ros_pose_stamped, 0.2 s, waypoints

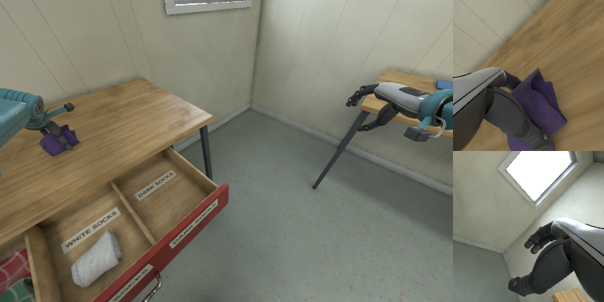R 596 -360 982, 49 8 -87, 85 15 50, 59, tips 15 10 124, 21 84 125, 4 84 125. L 671 623 817, 0 0 -100, -52 -86 0, 96, tips 15 8 124, 21 -102 125, 4 -104 125. Base. Head 0 45. Camera 211 0 1227, 71 0 -71, 0 -100 0
right_pose: {position: {x: 0.5956, y: -0.3600, z: 0.9822}, orientation: {x: 0.622, y: 0.739, z: 0.197, w: 0.168}}
right_gripper: {position: 0.0595}
right_thumb: {thumb_x: 0.0148, thumb_y: 0.0096, thumb_z: 0.1243}
right_index: {index_x: 0.0213, index_y: 0.0843, index_z: 0.1254}
right_middle: {middle_x: 0.0039, middle_y: 0.0839, middle_z: 0.1250}
left_pose: {position: {x: 0.6705, y: 0.6228, z: 0.8165}, orientation: {x: 0.963, y: -0.269, z: 0.001, w: 0.001}}
left_gripper: {position: 0.0959}
left_thumb: {thumb_x: 0.0150, thumb_y: 0.0079, thumb_z: 0.1243}
left_index: {index_x: 0.0210, index_y: -0.1025, index_z: 0.1253}
left_middle: {middle_x: 0.0042, middle_y: -0.1036, middle_z: 0.1249}
base: {forward: 0.0000, left: 0.0000, turn_left: 0.000}
head: {pan: -0.002, tilt: 0.784}

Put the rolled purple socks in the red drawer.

right_gripper: {position: 0.0599}
right_thumb: {thumb_x: 0.0149, thumb_y: 0.0094, thumb_z: 0.1243}
right_index: {index_x: 0.0213, index_y: 0.0845, index_z: 0.1254}
right_middle: {middle_x: 0.0040, middle_y: 0.0849, middle_z: 0.1250}
left_gripper: {position: 0.0794}
left_thumb: {thumb_x: 0.0151, thumb_y: -0.0056, thumb_z: 0.1265}
left_index: {index_x: 0.0210, index_y: -0.0959, index_z: 0.1273}
left_middle: {middle_x: 0.0041, middle_y: -0.1002, middle_z: 0.1260}
base: {forward: 0.0001, left: 0.0000, turn_left: 0.000}
